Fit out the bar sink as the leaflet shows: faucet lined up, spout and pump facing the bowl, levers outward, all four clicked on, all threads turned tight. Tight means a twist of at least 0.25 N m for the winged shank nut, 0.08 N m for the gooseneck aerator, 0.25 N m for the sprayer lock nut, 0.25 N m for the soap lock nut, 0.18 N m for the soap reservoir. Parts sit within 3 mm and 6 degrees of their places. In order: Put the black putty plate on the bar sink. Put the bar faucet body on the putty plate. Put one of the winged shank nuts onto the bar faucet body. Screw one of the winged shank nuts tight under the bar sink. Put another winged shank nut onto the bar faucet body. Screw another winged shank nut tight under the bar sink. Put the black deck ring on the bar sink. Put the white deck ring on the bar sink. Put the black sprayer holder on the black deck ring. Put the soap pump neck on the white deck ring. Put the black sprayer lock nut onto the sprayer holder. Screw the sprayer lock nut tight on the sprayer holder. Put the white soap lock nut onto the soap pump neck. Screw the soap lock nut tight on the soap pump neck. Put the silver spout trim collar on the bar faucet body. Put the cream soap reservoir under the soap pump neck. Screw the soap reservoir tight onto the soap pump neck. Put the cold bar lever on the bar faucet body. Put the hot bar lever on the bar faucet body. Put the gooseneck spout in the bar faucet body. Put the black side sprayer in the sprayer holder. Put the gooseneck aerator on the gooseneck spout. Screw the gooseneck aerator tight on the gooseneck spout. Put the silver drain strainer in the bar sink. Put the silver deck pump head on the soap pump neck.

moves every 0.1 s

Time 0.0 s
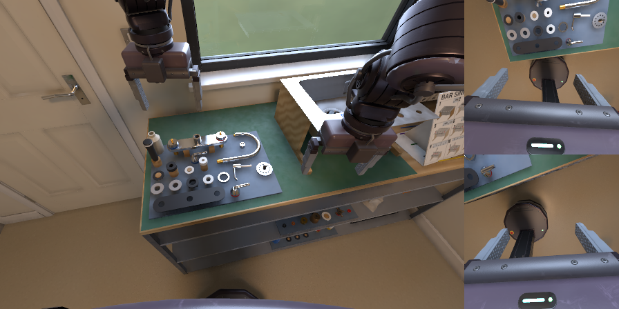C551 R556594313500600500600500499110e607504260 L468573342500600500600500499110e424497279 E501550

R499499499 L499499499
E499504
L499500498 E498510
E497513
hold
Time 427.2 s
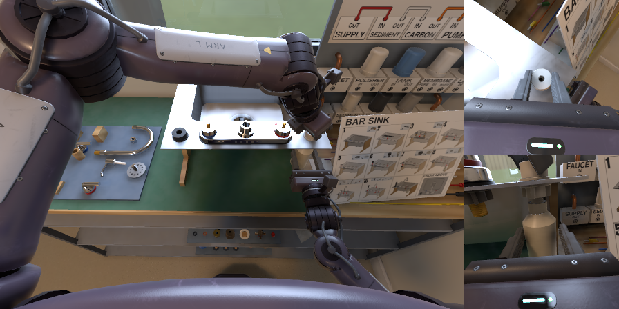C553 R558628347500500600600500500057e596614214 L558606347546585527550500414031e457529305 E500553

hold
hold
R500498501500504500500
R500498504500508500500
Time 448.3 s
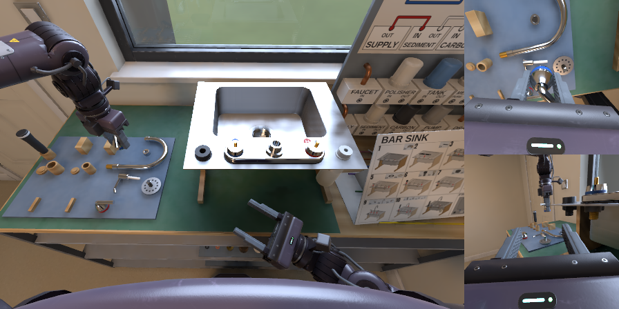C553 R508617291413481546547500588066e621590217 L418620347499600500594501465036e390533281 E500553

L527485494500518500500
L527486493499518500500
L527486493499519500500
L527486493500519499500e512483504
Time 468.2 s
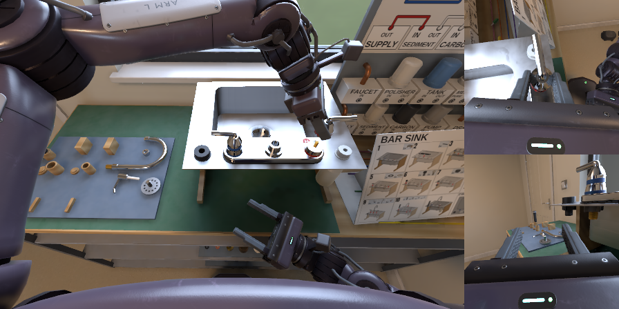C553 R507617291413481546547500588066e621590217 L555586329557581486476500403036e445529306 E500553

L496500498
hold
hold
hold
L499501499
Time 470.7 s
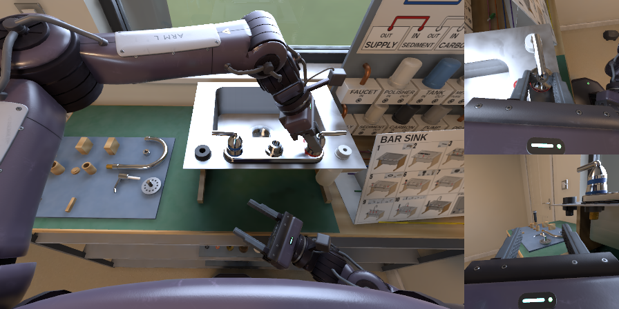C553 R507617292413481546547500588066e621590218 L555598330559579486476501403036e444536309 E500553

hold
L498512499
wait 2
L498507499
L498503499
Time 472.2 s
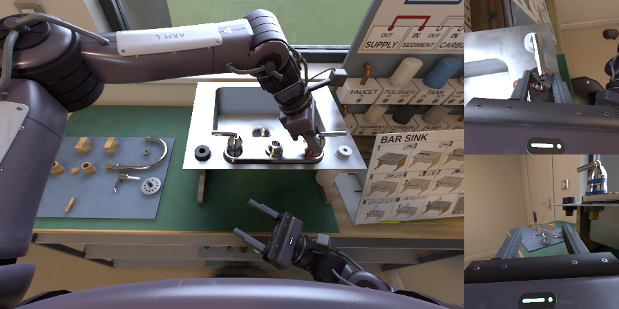C553 R507617291413481546547500588066e621590218 L555598329558580486476501403038e445535308 E500553

hold
hold
hold
L498498498
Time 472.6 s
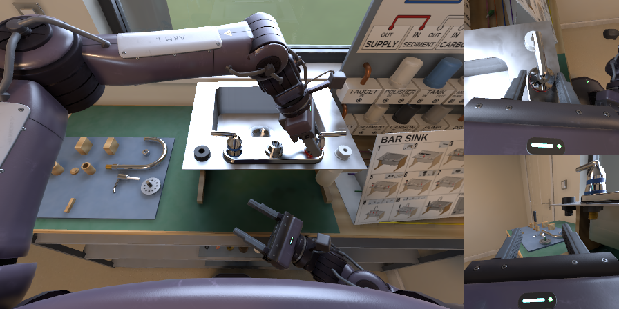C553 R507617291413481546547500588066e621590217 L555599329558580486477500403048e444536308 E500553

L498493498
L498486499
L499479499
L499475499
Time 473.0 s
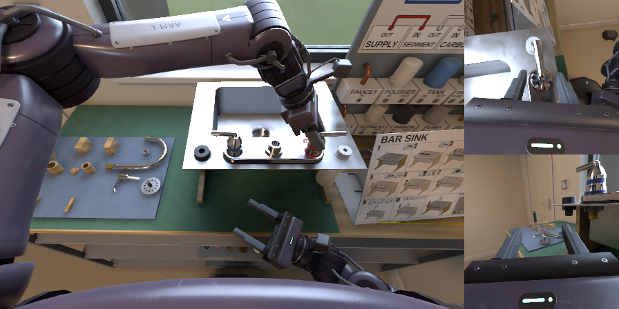C553 R507617291413481546547500588066e621590217 L555592329558580486477500403048e444533307 E500553

L499479499
L499484499
L499491499
hold
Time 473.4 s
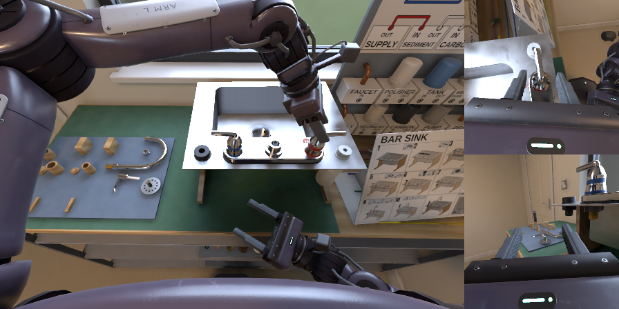C553 R507617291413481546547500588066e621590217 L555586329558580486477500403048e444530307 E500553

hold
L493499499500503500487
L485498499501507501500e497491497
L476497501501511502500
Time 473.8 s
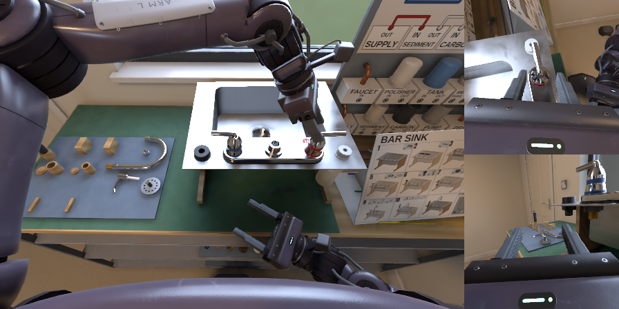C553 R507617291413481546547500588066e620590217 L550586329556581483470501405048e443528306 E500553

L470496502501514503500
L466496502501516503500
L464496502502518504500
L463496502502518504500
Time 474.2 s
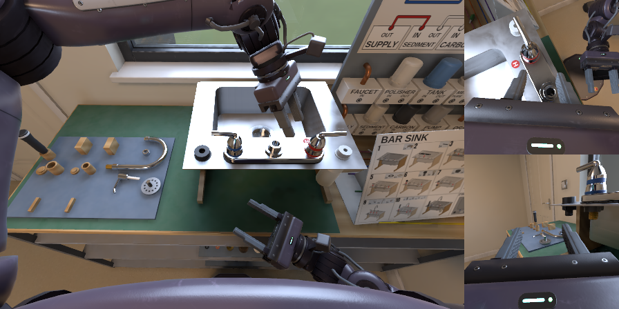C553 R507617291413481546547500588066e621590217 L536585331545584472446501416047e441522303 E500553

L463496502502518503500
L463496503503518503500
L462496503503518503500
L462497503503518503500
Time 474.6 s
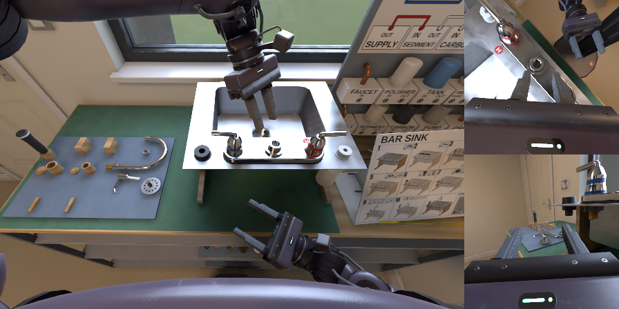C553 R507617291413481546547500588066e621590217 L519583333533587464425501434035e441514299 E500553

L463497503503518503500
L463496503503518503500
L462496504503518503500
L462496504504518502500
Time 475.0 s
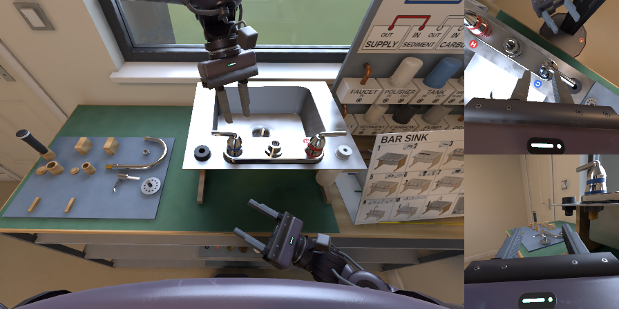C553 R507617291413480546547500588066e621590217 L503582335519590461410500457035e445505293 E500553

L463496504504518502500
L463497504504518502500
L463499504504518501500
L465503504504518501500e507494494
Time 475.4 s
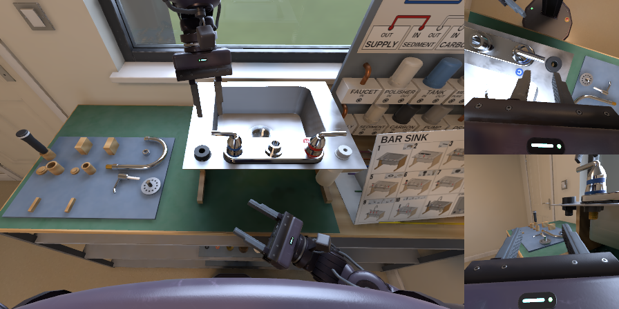C553 R507617291413481546547500588066e621590218 L487581337507593463401501483035e447498286 E500553

L467508505504518501500e506502502
L469515505504518501500e501507507
L471520504504518500500e494508508
L472522503504518500500e490507507
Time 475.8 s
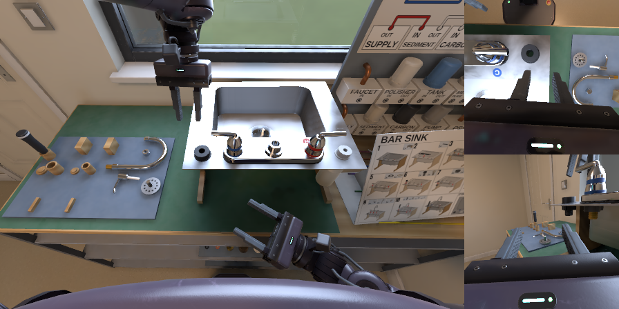C553 R507617291413481546547500588066e621590217 L474588340497595468401501511035e446499288 E500553

L472523503504518500500e488507506
L473523504504518499500e486507506
L473524504504518499500e484508506
L473524504504518499500e482508506
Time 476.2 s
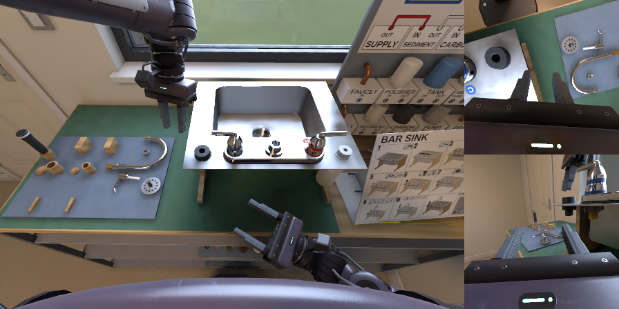C553 R507617291413481546547500588066e621590217 L462599342490597476408500538035e439502290 E500553

L474524504504518498500e481509506
L474523504504518498500e479510505
L474523504504517498500e479512505
L474523504503517498500e478513504
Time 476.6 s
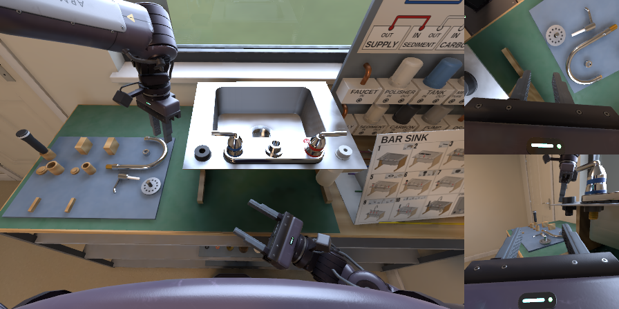C553 R507617291413481546547500588066e621590217 L451610344488598484422500562035e430506292 E500553

L474523504503518497500e477514504
L474524504503518497500e476515503
L475523504503518497500e477516502
L475523504503518497500e477517501
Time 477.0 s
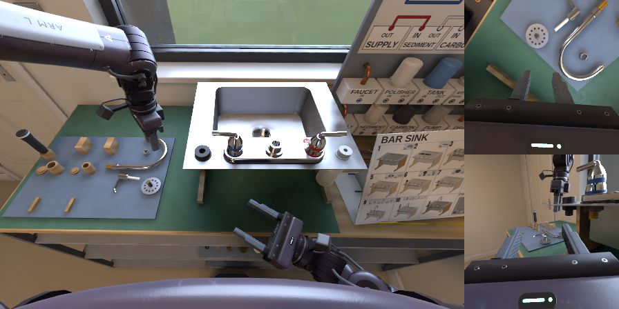C553 R507617291413481546547500588066e621590217 L440621347489599491442501582035e419513293 E500553

L475523504503517497500e477518500
L475523503502517497500e477519499
L475523503502518496500e479520499
L476523504502518496500e480519498
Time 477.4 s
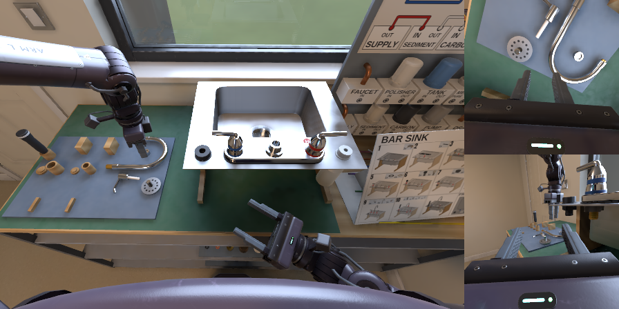C553 R507617291413481546547500588066e621590217 L429631349493600497466501594035e409521292 E500553

L476523504502518497500e483520499
L476523504501518496500e483522498
L477523503501517496500e483525498
L481522502501514497500e487523499
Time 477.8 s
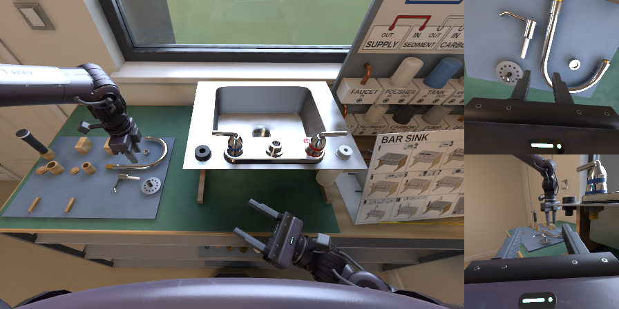C553 R507617291413481546547500588066e621590217 L419641350498600499490500599035e400530290 E500553

L486520501501510498500e491520500
L492515500501506499500e495516501
L497510500500503499500e499510502
L499505499e500507502
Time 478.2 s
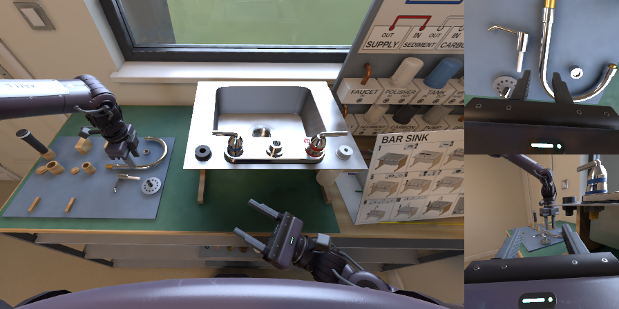C553 R507617291413481546547500588066e621590217 L415649351500600500501500600035e398537290 E500553

hold
hold
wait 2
L501499499
L502499499
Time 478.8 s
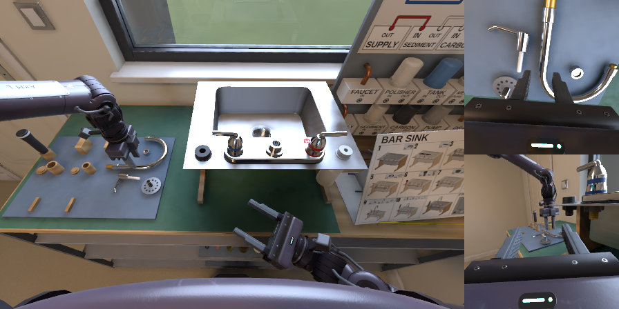C553 R507617291413481546547500588066e621590217 L415649351500600500500500600035e397538290 E500553

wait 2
L500499499
hold
L500500500
L500503500500501500500
L500508500e500512503
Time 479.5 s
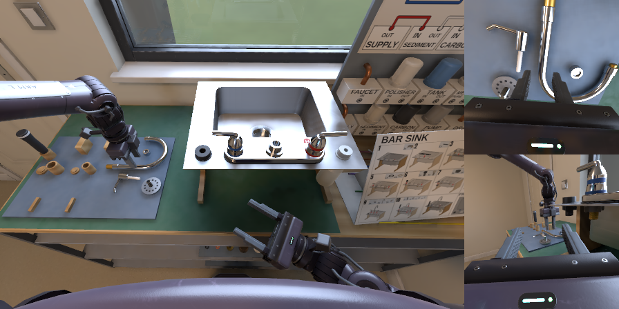C553 R507617291413481546547500588066e621590217 L415649351500600500501500600035e398538291 E500553

L499513500501501501500e498517502
L499516500e500517503
L500516500500501500500e500518503
L500515499e499517502
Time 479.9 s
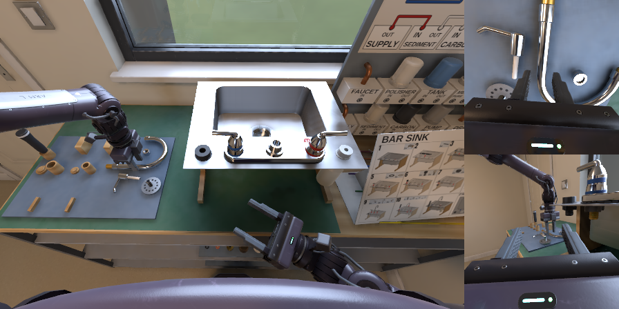C553 R507617291413481546547500588066e621590217 L415656352500600500502500600035e397545291 E500553

L500513499e500514502
L500509499
L500505499
hold
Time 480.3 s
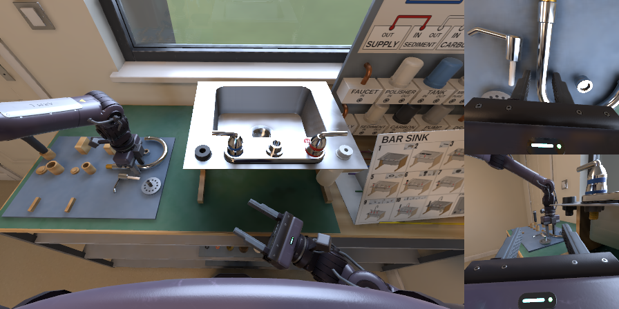C553 R507617291413481546547500588066e621590217 L415661352500600500502500600035e397549292 E500553

L501500499
L501499499500500500465
hold
hold
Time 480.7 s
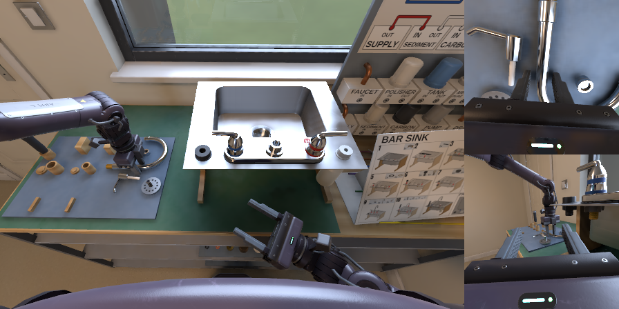C553 R507617291413481546547500588066e621590217 L415661352500600500503500600035e397550292 E500553

hold
hold
hold
hold
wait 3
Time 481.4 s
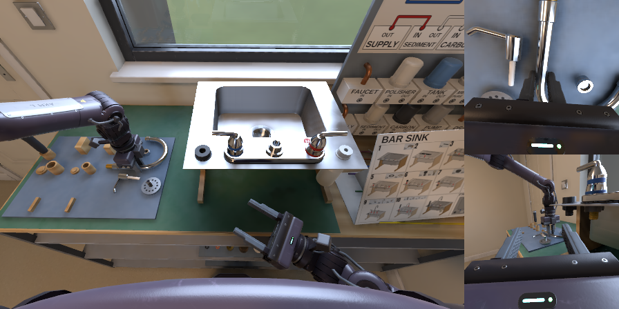C553 R507617291413481546547500588066e621590217 L415661352500600500502500600019e397550292 E500553

L500494499
L501488499
L505479498501500498500
L509471495501500495500
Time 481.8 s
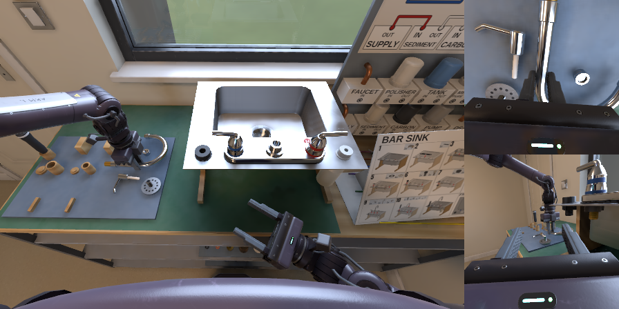C553 R507617291413481546547500588066e621590217 L417654351502600500503500600019e396547290 E500553

L515464491500500492500
L521461488500500490500
L525458487500500488500
L528457486500500486500
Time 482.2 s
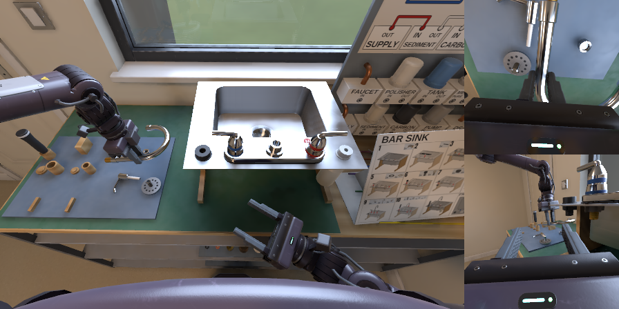C553 R507617291413481546547500588066e621590217 L426637346518598500503499600019e389542283 E500553

L530456485500500485500
L530456484499500485500
L530456485499500486500
L529456485500500486500
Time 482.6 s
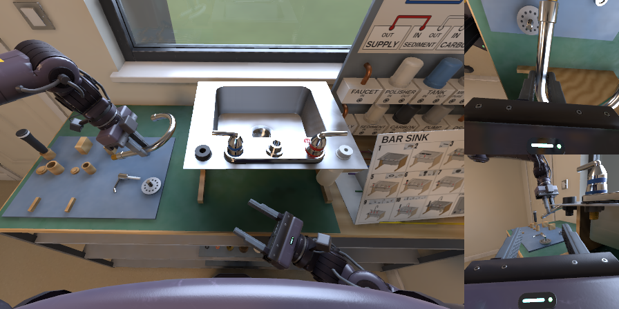C553 R507617291413481546547500588066e621590217 L439618340538592499503500600019e383539274 E500553

L529455485500500485500e491496483
L529455485499500485500
L530455485500500485500
L530455485500499485500
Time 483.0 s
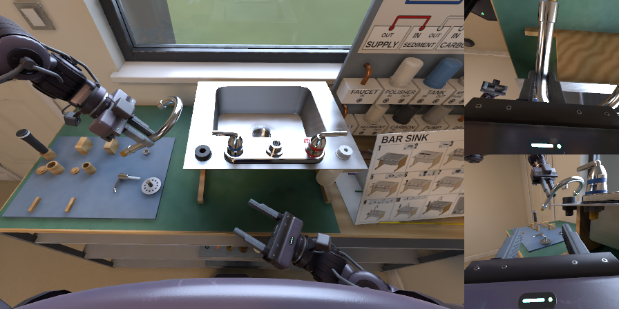C553 R507617291413481546547500588066e621590217 L452599334558581499502499600019e379539266 E500553

L529455485500500486500
L528455485500500486500
L528455485500500485500
L528455485500500485500
